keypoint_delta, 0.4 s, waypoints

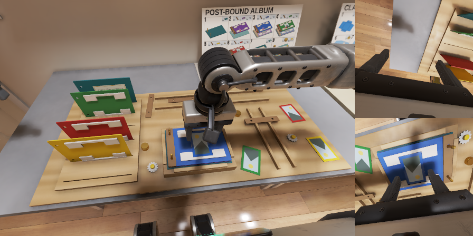R 69 364 226, 0 100 1, -99 0 -11, 64. L -480 249 262, 0 100 0, 99 0 11, 110. Base. Head -7 52. Camera 464, 0 79 62, 100 0 0

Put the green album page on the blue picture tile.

R497494504465501493528499503 B500500500
